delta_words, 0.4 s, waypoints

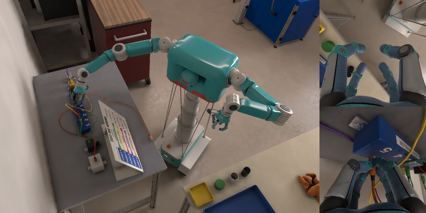R -495 1351 1071, -23 76 -61, 46 -47 -76, 4, tips 0 -3 121, 5 0 124, 0 15 121, -15 0 122. L 396 1147 786, -13 99 1, -61 -9 79, 39, tips 0 26 123, 26 0 123, 0 -26 123, -26 0 123. Base. Camera 1419, 5 78 62, 100 -6 0

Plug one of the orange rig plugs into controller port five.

R right 1 down 16 near 1 tipaway 0 close 4t500525477i460500455m500464468r538500467 L left 1 tipaway 0 open 1t500499500i500500500m500500500r500500500 B499500500
